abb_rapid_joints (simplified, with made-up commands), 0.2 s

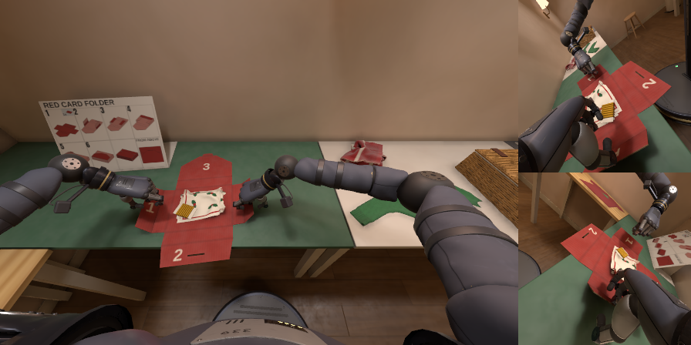R joints 71 24 -93 94 96 -47 -39, 441 53 24, -1 4 -100, -17 98 4, 29, tips 16 17 107, 16 77 108, 7 43 74, -10 40 66, -21 40 59. L joints 0 77 -8 100 116 -71 -76, 401 383 73, 1 -7 -100, -18 98 -7, 21, tips 17 -22 106, 17 -72 108, 6 -43 74, -10 -40 66, -21 -39 59. Torso joints 653. Base. Camera 128 5 581, 66 4 -75, 6 -100 0
T_ROB_R: MoveAbsJ [71.2,23.6,-93.4,93.5,95.9,-47.2,-39.0], v10, fine, tool0;
T_ROB_R: g_MoveTo 28.7;
T_ROB_R: Set_thumb [16.2,16.7,106.8];
T_ROB_R: Set_index [15.9,77.5,107.7];
T_ROB_R: Set_middle [6.6,43.3,73.7];
T_ROB_R: Set_ring [-9.9,40.0,65.7];
T_ROB_R: Set_little [-21.1,39.6,59.2];
T_ROB_L: MoveAbsJ [-0.3,77.0,-8.0,100.3,115.5,-71.3,-76.5], v10, fine, tool0;
T_ROB_L: g_MoveTo 21.0;
T_ROB_L: Set_thumb [16.6,-21.8,106.3];
T_ROB_L: Set_index [16.8,-72.3,107.6];
T_ROB_L: Set_middle [6.5,-43.2,73.9];
T_ROB_L: Set_ring [-9.7,-40.3,66.2];
T_ROB_L: Set_little [-21.5,-39.0,59.3];
Set_torso [652.5];
Set_base [0.0,0.0,0.0];

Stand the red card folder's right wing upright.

T_ROB_R: MoveAbsJ [70.0,24.2,-92.2,93.6,97.2,-46.3,-41.0], v30, fine, tool0;
T_ROB_R: g_MoveTo 29.1;
T_ROB_R: Set_thumb [16.4,16.6,106.7];
T_ROB_R: Set_index [15.9,76.8,107.6];
T_ROB_R: Set_middle [6.6,43.0,73.6];
T_ROB_R: Set_ring [-10.0,39.9,65.7];
T_ROB_R: Set_little [-20.9,39.6,59.2];
T_ROB_L: MoveAbsJ [15.7,67.3,-17.4,100.0,104.5,-75.8,-66.8], v400, fine, tool0;
T_ROB_L: g_MoveTo 20.8;
T_ROB_L: Set_thumb [16.3,-22.2,106.3];
T_ROB_L: Set_index [16.8,-72.4,107.6];
T_ROB_L: Set_middle [6.4,-43.3,73.7];
T_ROB_L: Set_ring [-9.7,-40.4,66.5];
T_ROB_L: Set_little [-21.3,-39.1,59.5];
Set_torso [650.5];
